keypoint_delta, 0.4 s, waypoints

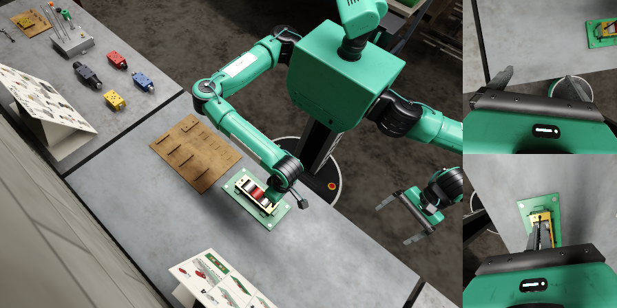R 176 964 387, 0 100 0, -70 0 -72, 4. L 517 888 278, -45 86 -25, -48 1 88, 110. Base. Camera 1084, 2 86 50, 100 -2 0

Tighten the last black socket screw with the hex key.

R501500500501500482495500520 L500500500
